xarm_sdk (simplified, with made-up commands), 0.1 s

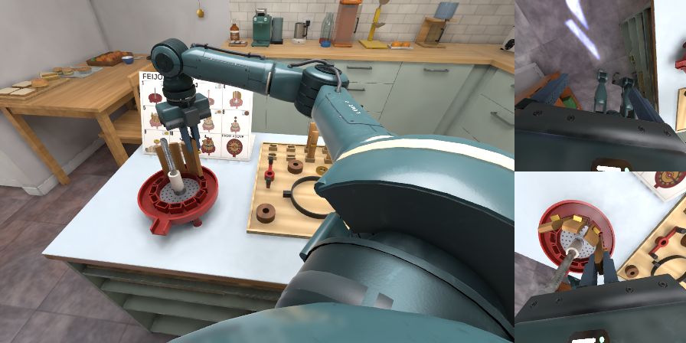R 520 -319 189, -1 0 -100, -20 -98 0, 11. L 413 225 341, 0 0 -100, 0 -100 0, 110. Base. Head -50 41. Camera 84 -64 513, 49 -58 -66, -76 -65 0
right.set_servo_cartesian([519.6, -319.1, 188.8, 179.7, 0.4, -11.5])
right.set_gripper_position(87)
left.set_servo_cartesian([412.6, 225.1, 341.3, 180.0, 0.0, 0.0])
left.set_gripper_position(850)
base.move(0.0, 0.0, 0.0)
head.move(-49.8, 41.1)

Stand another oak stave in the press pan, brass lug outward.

right.set_servo_cartesian([518.3, -320.2, 183.1, 179.7, 0.4, -11.5])
right.set_gripper_position(51)
left.set_servo_cartesian([412.8, 225.4, 341.5, 180.0, 0.0, 0.0])
base.move(-0.2, -0.1, 0.0)
head.move(-49.7, 41.1)
